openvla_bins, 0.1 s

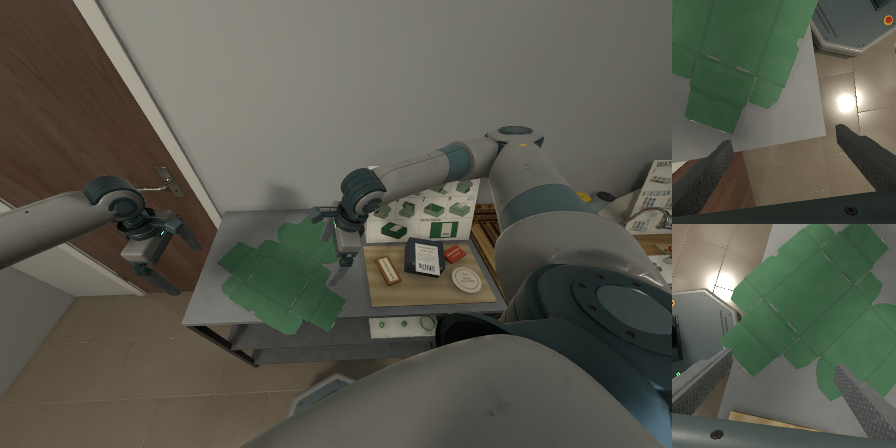R -22 96 624, -29 61 74, -16 -79 60, 128. L -417 121 620, 0 65 76, 0 76 -65, 128. Base. Head -26 49. Camera 741, 0 -65 -76

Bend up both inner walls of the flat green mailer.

134 131 128 127 138 125 255 128 128 128 128 128 128 255 128 128 128 128 128
